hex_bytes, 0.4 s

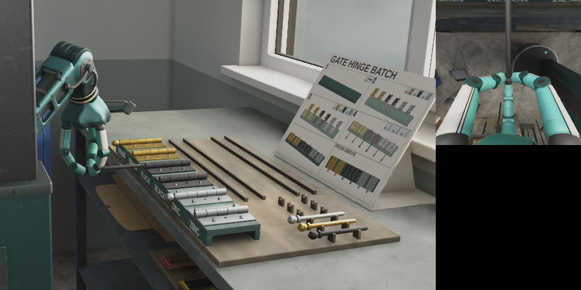R -248 420 1317, 4 100 2, -12 2 -99, 10, tips 0 -13 151, 12 7 151, -11 7 151. Base. Camera 476, 1 26 96, 100 -5 0

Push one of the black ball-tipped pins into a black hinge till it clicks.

8887A981B800800800F15800800800800800800800800800800800800
